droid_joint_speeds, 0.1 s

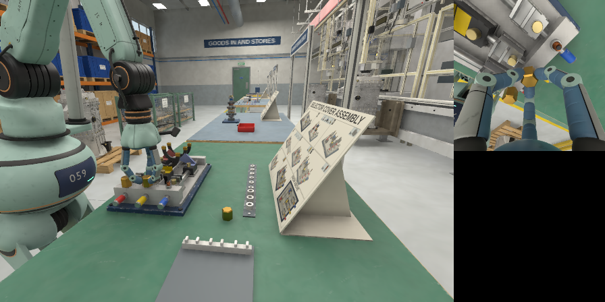R joints 11 26 129 3 20 67, 356 -72 889, 0 0 -100, 15 -99 0, 18, tips 0 -17 146, 15 9 145, -15 9 146. Torso joints 305. Base. Camera 646 -556 1120, -14 95 -29, 99 14 -2

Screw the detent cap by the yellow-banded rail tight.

[0.01, 0.00, 0.00, 0.02, 0.00, 2.03, 0.98, 0.000, 0.000, 0.000, 0.000, 0.000, 0.000, 0.000, 0.000, 0.000, 0.000, 0.000, 0.000, 0.00]
